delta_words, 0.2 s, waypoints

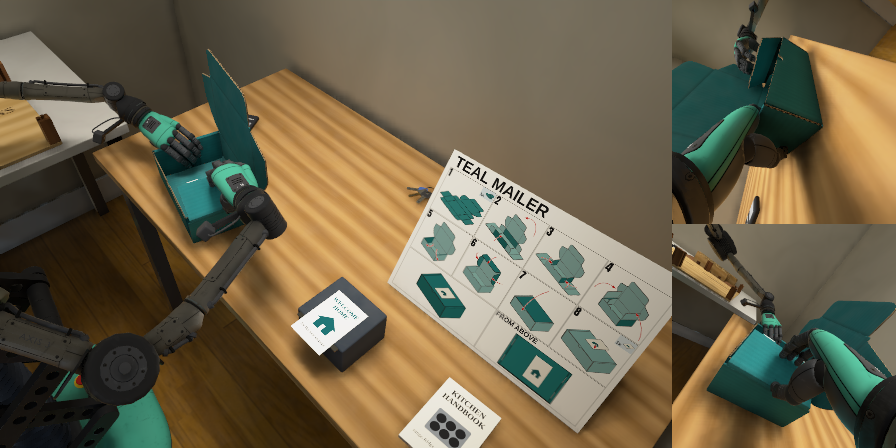R -236 737 779, -32 82 48, -42 -57 70, 44, tips 15 20 124, 21 77 126, 4 82 126, -12 78 122, -28 80 109. L -369 828 997, 55 83 5, -58 33 75, 3, tips 8 -44 122, 21 -60 123, 4 -66 124, -12 -71 122, -28 -82 108. Base. Camera 848, 0 73 69, 100 0 0

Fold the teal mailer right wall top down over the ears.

R left 6 down 23 away 12 tipnear 3 tipright 2 open 2t501496500i500500500m500496499r500500500l500500500 L right 1 down 2 tipnear 1 tipright 2 close 3t509467481i499511496m500506497r501506498l499505501 B500500500
